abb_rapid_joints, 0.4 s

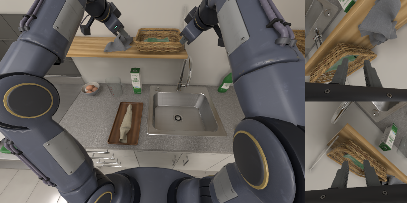R joints -80 30 -84 64 20 62 -51, 549 -105 536, 75 17 -64, -57 67 -48, 29. L joints -26 22 -14 47 -6 67 -49, 618 170 536, 72 -24 -65, 62 63 46, 30. Torso joints 593. Base. Head 3 48. Camera 51 4 695, 67 3 -74, 5 -100 0
T_ROB_R: MoveAbsJ [-79.7,29.9,-84.0,63.6,20.4,62.5,-51.5], vmax, fine, tool0;
T_ROB_R: g_MoveTo 28.7;
T_ROB_L: MoveAbsJ [-26.3,22.2,-13.9,46.6,-6.5,66.8,-48.7], vmax, fine, tool0;
T_ROB_L: g_MoveTo 30.2;
Set_torso [592.7];
Set_base [0.0,0.0,0.0];
Set_head [3.0,47.9];

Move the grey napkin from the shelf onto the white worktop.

T_ROB_R: MoveAbsJ [-84.9,29.5,-90.5,68.3,22.4,61.6,-42.3], vmax, fine, tool0;
T_ROB_L: MoveAbsJ [-20.9,24.7,-14.6,44.9,0.0,66.9,-40.0], vmax, fine, tool0;
